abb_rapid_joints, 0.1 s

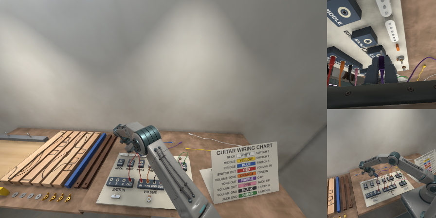R joints -42 62 6 61 -22 93 157, 495 336 96, -17 -60 -78, 97 -26 -1, 10. Torso joints 586. Base. Camera 13 156 770, 85 5 -53, 6 -100 0
MoveAbsJ [-41.9,62.2,6.1,61.2,-22.4,92.6,157.5], vmax, fine, tool0;
g_MoveTo 10.2;
Set_torso [585.9];
Set_base [0.0,0.0,0.0];

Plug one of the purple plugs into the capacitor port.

MoveAbsJ [-42.1,61.5,5.5,68.1,-25.2,92.8,161.1], vmax, fine, tool0;
g_MoveTo 0.1;
